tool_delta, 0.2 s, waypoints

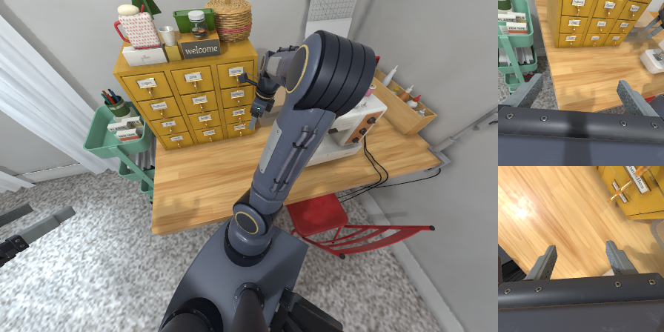R 21 473 525, -25 97 4, 31 4 95, 72. L -412 330 101, 19 52 83, 98 -18 -11, 110. Camera 714, 0 84 54, 100 0 0

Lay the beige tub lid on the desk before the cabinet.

R462585512473502486500 L500500500500500500500
